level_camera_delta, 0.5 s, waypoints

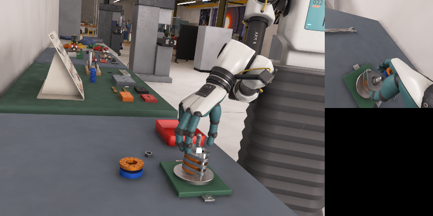R 110 241 654, 0 100 1, -76 1 -65, 68, tips 15 5 125, 24 88 125, 7 88 126, -10 40 64, -22 39 59. Base. Camera 333, 3 25 97, 99 -11 0

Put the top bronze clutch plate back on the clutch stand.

R446447499500499501499t500500500i500500500m500500500r500500501l500500500 B500500500
